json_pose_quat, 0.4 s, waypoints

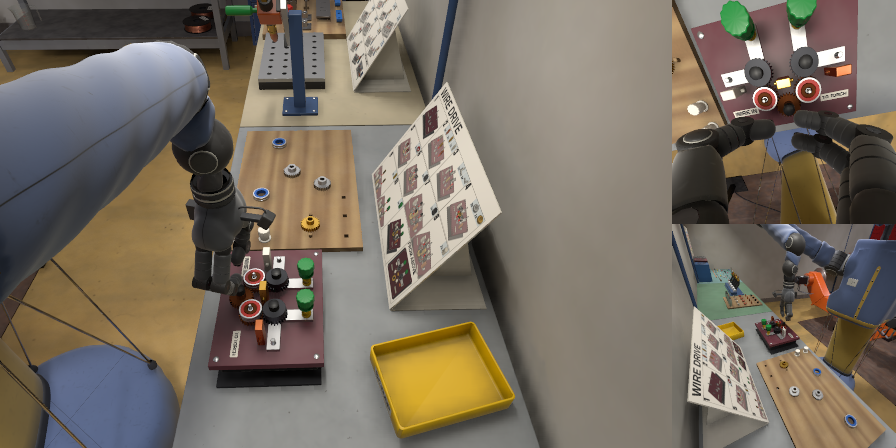R 564 -210 124, 0 2 -100, -50 -86 -1, 19, tips 0 -22 158, 15 20 160, -15 20 160. Base. Camera 589 -726 730, 21 67 -71, 96 -29 1
{"arm": {"position": [0.564, -0.210, 0.124], "rotation": [0.008, -0.965, 0.261, 0.004], "gripper": 0.019, "thumb": [0.000, -0.022, 0.158], "index": [0.015, 0.020, 0.160], "middle": [-0.015, 0.020, 0.160]}, "base": [0.000, 0.000, 0.000]}

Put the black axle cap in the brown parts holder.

{"arm": {"position": [0.564, -0.214, 0.079], "rotation": [0.001, -0.958, 0.287, 0.001], "thumb": [0.000, -0.021, 0.158], "index": [0.015, 0.021, 0.160]}, "base": [0.000, 0.000, -0.001]}
